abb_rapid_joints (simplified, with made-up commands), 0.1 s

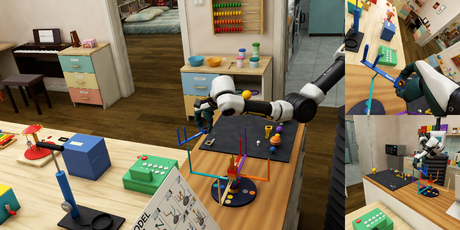R joints 53 -8 61 -42 -100 63, 610 -276 249, 0 0 -100, 34 -94 0, 26, tips 15 25 124, 23 67 125, 7 67 125, -10 43 56, -22 42 51. Torso joints 442. Base. Camera 929 763 894, -17 -87 -46, -96 25 -13
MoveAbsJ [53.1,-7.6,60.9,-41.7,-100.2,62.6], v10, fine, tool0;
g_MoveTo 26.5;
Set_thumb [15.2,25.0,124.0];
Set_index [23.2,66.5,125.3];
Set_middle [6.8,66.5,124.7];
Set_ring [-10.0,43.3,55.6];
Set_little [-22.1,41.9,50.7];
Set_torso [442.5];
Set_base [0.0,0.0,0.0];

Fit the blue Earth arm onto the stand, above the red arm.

MoveAbsJ [57.7,-9.1,50.3,-43.3,-100.7,73.6], v500, fine, tool0;
g_MoveTo 11.9;
Set_thumb [17.2,46.0,117.6];
Set_index [21.6,53.7,121.4];
Set_middle [6.2,55.8,120.7];
Set_ring [-10.1,43.5,55.5];
Set_little [-21.7,41.9,50.6];
Set_base [0.1,0.2,0.0];
